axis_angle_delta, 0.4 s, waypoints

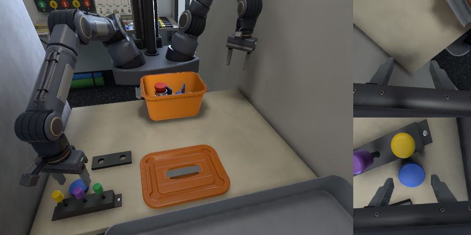R 637 -398 48, 0 0 -100, -37 -93 0, 68. L 360 302 207, 0 0 -100, -81 -59 0, 65. Base. Camera 1025 -209 557, -72 25 -64, 32 95 1

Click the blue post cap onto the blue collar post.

right position: 0.1 0.0 -3.2; rotation: -0.81 0.15 -0.57 0.3; gripper: 7.2
left position: -0.1 0.1 0.0; rotation: -1.00 -0.09 -0.01 0.4
base: 0.0 0.0 0.0
